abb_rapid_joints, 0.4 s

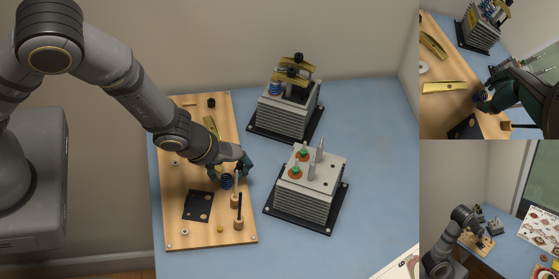R joints 15 33 18 125 9 -13 -23, 483 44 38, 0 0 -100, 98 17 0, 35, tips 13 16 104, 20 63 105, 6 63 106. Torso joints 579. Base. Camera 355 -720 1071, 8 64 -77, 99 -12 0
MoveAbsJ [15.2,32.7,18.3,125.0,9.3,-13.0,-22.7], vmax, fine, tool0;
g_MoveTo 34.9;
Set_thumb [12.5,15.7,104.5];
Set_index [20.1,63.0,105.1];
Set_middle [5.8,63.3,105.6];
Set_torso [579.2];
Set_base [0.0,0.0,0.0];

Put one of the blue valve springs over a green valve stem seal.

MoveAbsJ [15.3,34.4,18.2,124.7,8.8,-14.4,-22.7], vmax, fine, tool0;
g_MoveTo 35.1;
Set_thumb [12.7,15.1,104.5];
Set_middle [5.8,63.4,105.6];
